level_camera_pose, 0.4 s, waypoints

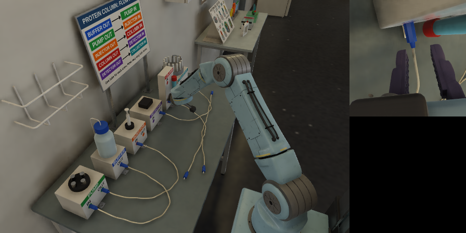R -17 759 1018, -20 72 66, 30 -60 74, 27. Base. Camera 821, -1 64 77, 100 2 0
R496690505480572566530440574027 B500500500

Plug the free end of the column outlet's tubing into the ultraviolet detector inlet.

R507681482460578548505450586027
